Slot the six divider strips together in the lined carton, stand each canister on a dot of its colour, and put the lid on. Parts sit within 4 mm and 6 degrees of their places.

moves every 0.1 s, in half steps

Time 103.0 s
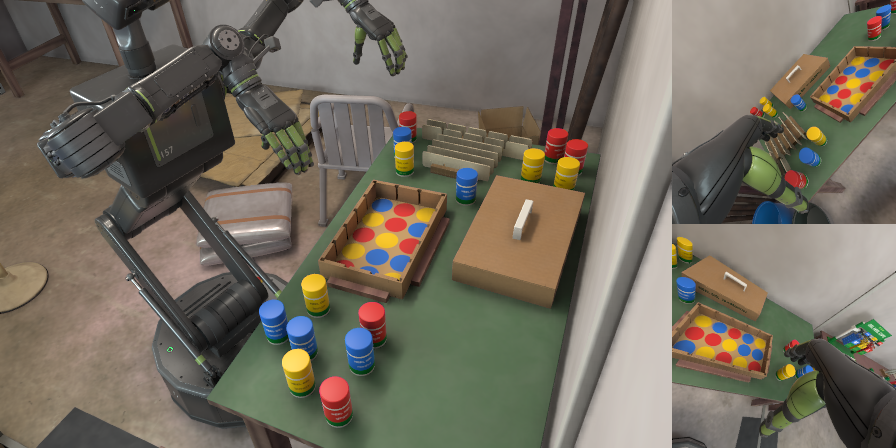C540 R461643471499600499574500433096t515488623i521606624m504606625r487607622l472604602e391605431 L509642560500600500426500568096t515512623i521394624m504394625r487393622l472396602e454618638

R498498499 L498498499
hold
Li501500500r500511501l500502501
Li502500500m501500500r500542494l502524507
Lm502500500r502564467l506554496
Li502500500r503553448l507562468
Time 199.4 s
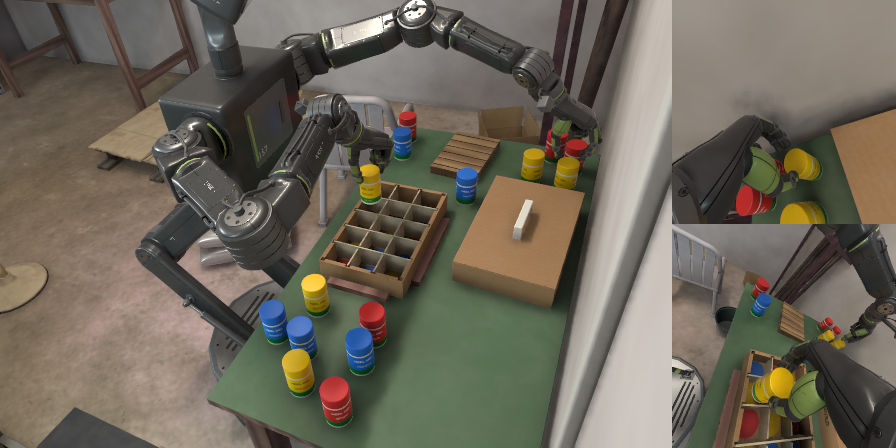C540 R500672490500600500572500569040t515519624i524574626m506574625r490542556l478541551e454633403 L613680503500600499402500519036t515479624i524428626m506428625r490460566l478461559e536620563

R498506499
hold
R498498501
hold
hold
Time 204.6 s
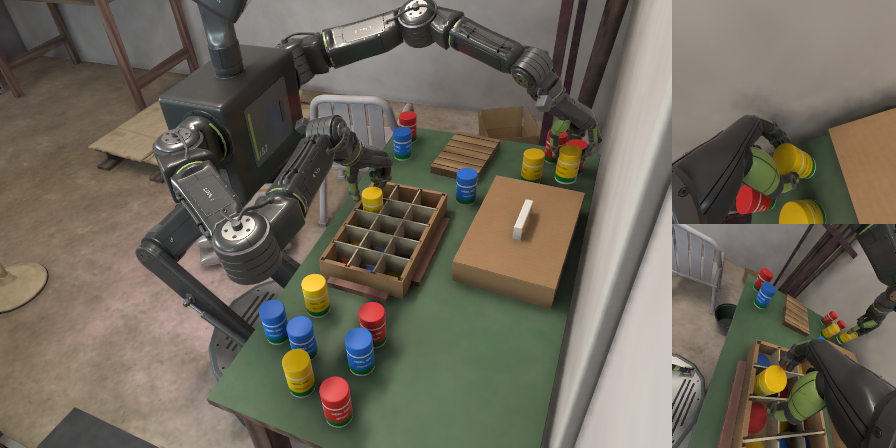C540 R498680487501600501573499568056t515511625i524582626m506582626r490540565l479539559e449638400 L612678503500600499402500520040t515481624i524426625m506426625r490460560l479460555e536620565

R452480426500508500500 L434452479502516499500r500499497l500499498
R445486418498508501500 L413466473500520500500
R442490415498508501500 L400478470501522502500
R444492414501510502500 L398486469501524502500t501482496r499499498l500499498e487474527
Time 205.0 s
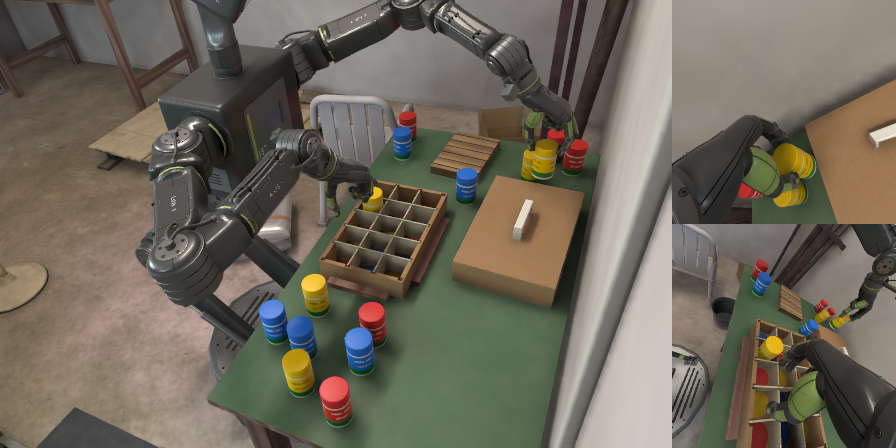C540 R487677469501600500577499563056t515511625i524582626m506582626r490540566l479539559e425638391 L594670497500600500406500534040t515481624i524426625m506426625r490459558l478459553e534613573

R444494412501510502500 L398490469500526500500e487474520
R444498414498508501500 L398492469500524500500
R447498415498508501500 L399492468499524502500
R444498414501510502500 L400494470499526502500
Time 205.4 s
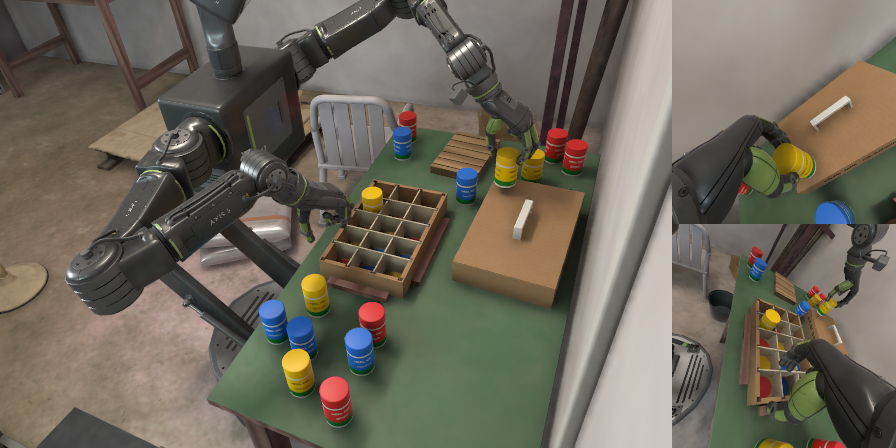C540 R475676450501600500582499558056t515511625i524582626m506582626r490540566l479539559e395639391 L572669490501600500414501551040t515481624i524426625m506426625r490458556l478458551e531608577

R444498412500510500500 L398496471501526502500e494484500
R444498414498508501500 L398496469501524502500e491478490
R444500414499508502500 L398496469500524500500
R444502414499508502500e423502543 L398498471500524500500
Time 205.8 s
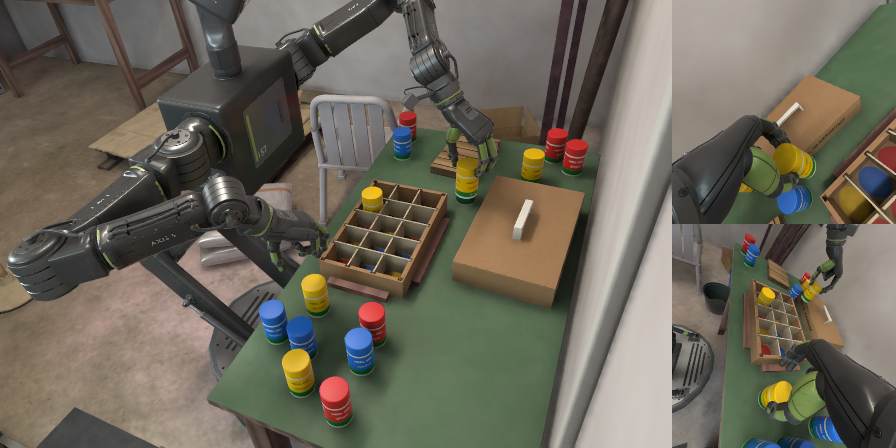C540 R463676430500600501586499551056t515511625i524582626m506582626r490540566l479539559e371638401 L549669484501600500425500567040t515481624i524426625m506426625r490458556l478458551e530604576

R448502421498508501500e435506542 L400498470499524502500
R455502432498508501500 L400498470499526502500
R464504446498506501500 L400498470500526500500
R474508462 L400498470500524500500
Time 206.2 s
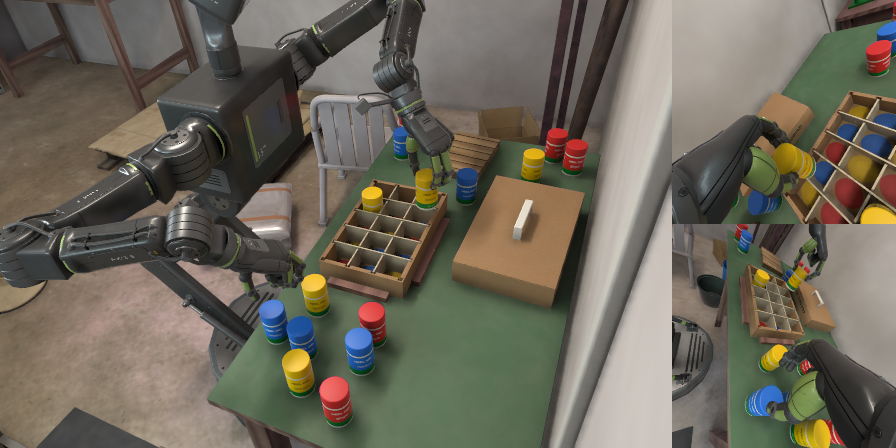C540 R454677416500600500588499547056t515511625i524582626m506582626r490540566l479539559e359639409 L529669478500600500438501578040t515481624i524426625m506426625r490458556l478458551e529601570

R485510475498502501500 L400500470501524502500e489482453
R495510491 L400500470501524502500e487482448
R500506500 L404500471498524501500e487486448
R501502504 L411502473498522501500
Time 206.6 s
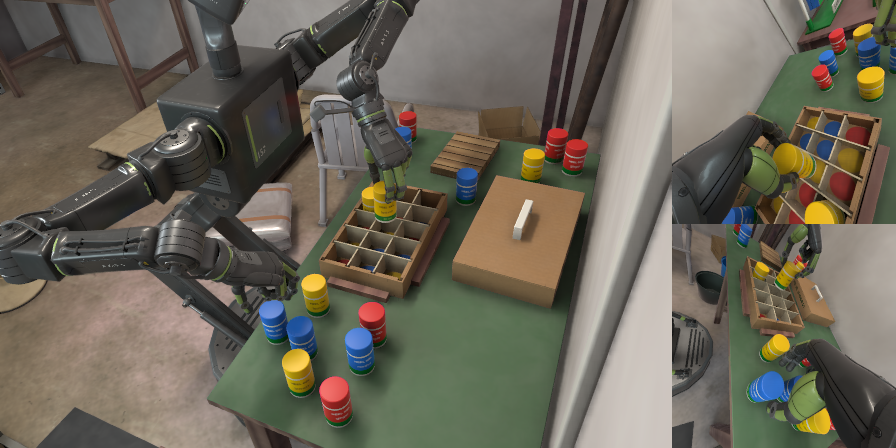C540 R451680411500600500589500546056t515511625i524582626m506582626r490540566l479539559e358638410 L504669470500600500455500589040t515481624i524426625m506426625r490458556l478458551e526598559

R501500504 L423502478500518500500
L439502484501514502500
L455504488499512502500
L471508492498508501500
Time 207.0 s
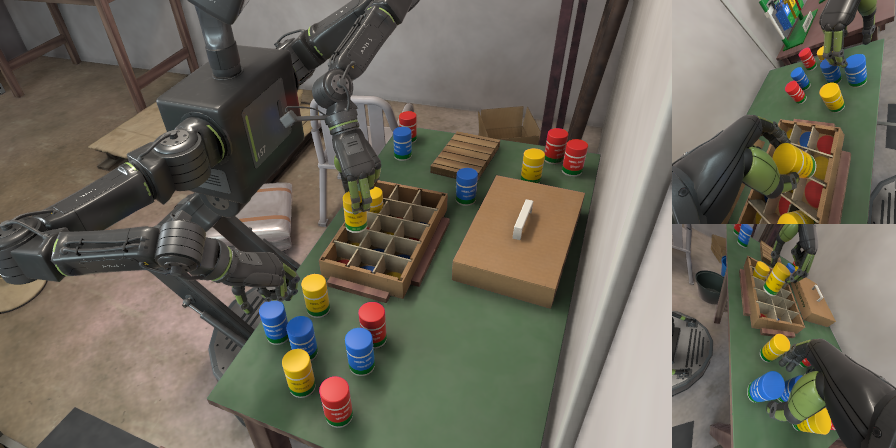C540 R451680411500600500589500546056t515511625i524582626m506582626r490540566l479539559e358638410 L490670466500600500466500594040t515481624i524426625m506426625r490458556l478458551e524597550

L484508496500504500500
L494508502
hold
L501502502
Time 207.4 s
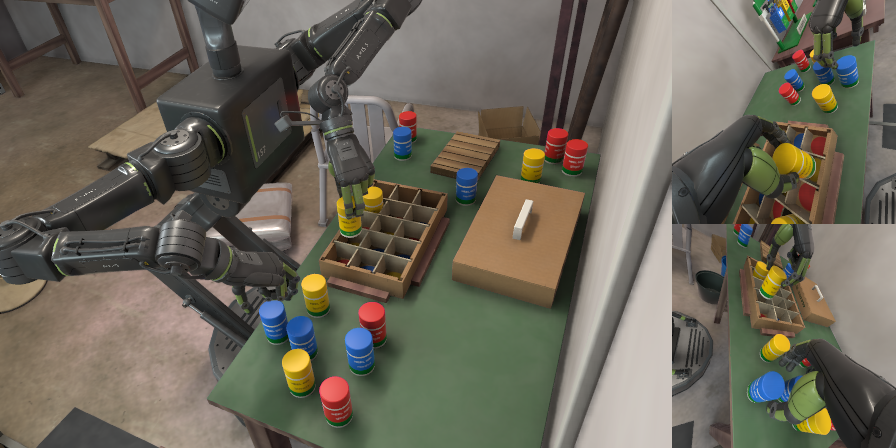C540 R451680411500600500589500546056t515511625i524582626m506582626r490540566l479539559e358638410 L488672465500600500468500595040t515481624i524426625m506426625r490458556l478458551e524598547

hold
hold
hold
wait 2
R503498503 L505498503
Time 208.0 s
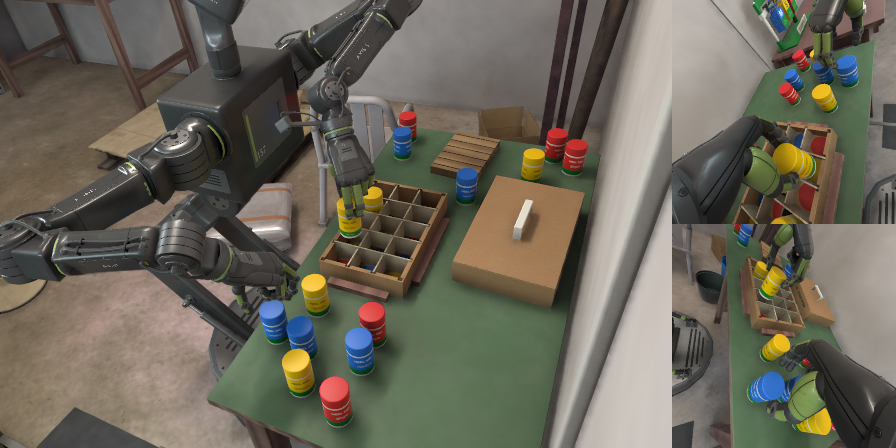C540 R451680411500600500589500546056t515511625i524582626m506582626r490540566l479539559e358638410 L488673465500600500468500595040t515481624i524426625m506426625r490458556l478458551e524598547

L505500505
hold
hold
hold
R502510501502500501500t500498500i500501500m500502500 L498502501499500498500
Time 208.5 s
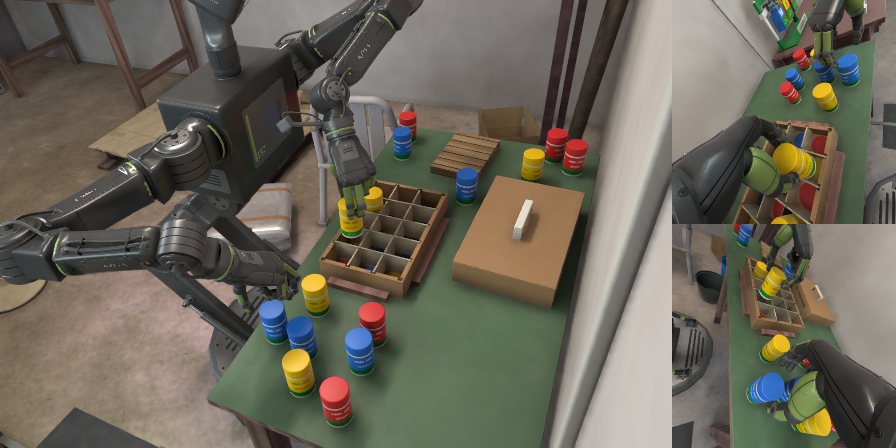C540 R451680412500600500589500546056t515511625i524582626m506582626r490540566l479539559e358638410 L489673465500600500468500595040t515481624i524426625m506426625r490458556l478458551e524598548

R503522503 L498508501499500496500
R503528503 L499518502e496502487
R502528501i500501500 L501528502e502510485
R501522502 L501536502m500507499r500499500e506520484
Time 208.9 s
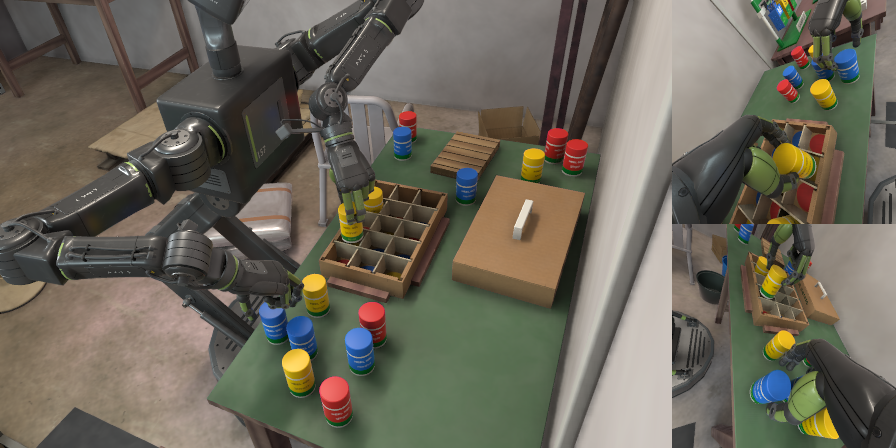C540 R452685412500600501589500546059t515510625i524583626m506584626r490540566l479539559e358638410 L488676465501600499468501595040t515481624i524426625m506426625r490458556l478458551e524600545

R501514502 L501540502e507526481
R501506502 L501536502e508524483
L501528502e506518486
L501518502
